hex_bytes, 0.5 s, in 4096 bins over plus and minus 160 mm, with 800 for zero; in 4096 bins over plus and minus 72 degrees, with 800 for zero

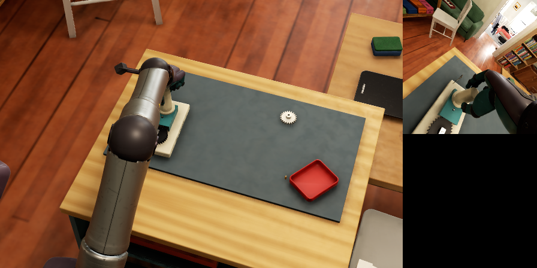R -104 1434 1228, -1 100 -2, 23 2 97, 36, tips 15 21 125, 24 72 126, 7 72 125, -10 40 65, -22 40 58. Base. Camera 1555, 0 80 60, 100 0 0

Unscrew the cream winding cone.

7FA80D7EE7F9808DFC9F9800800800800800800800800800800800800800800800800800800
